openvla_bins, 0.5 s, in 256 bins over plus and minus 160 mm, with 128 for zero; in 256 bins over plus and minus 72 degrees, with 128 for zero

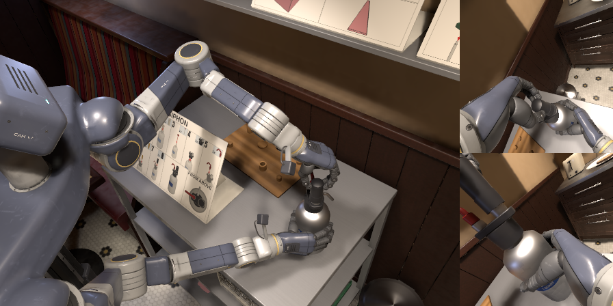R 241 197 1075, 52 -41 75, 85 29 -44, 90, tips 16 -10 123, 22 95 125, 5 95 126, -12 95 123, -27 90 109. L 217 77 925, 11 69 72, -99 10 5, 24, tips 16 -27 124, 23 -66 125, 5 -66 125, -10 -40 59, -21 -40 54. Base. Camera 1902, -11 -69 -71

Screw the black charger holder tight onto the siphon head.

128 128 128 128 128 128 199 128 128 128 128 128 128 128 128 128 128 128 128 128 128 128 128 128 128 137 185 187 24 127 128 128 128 128 128 128 128 128 127 127 126 128 127 126 128 128 128
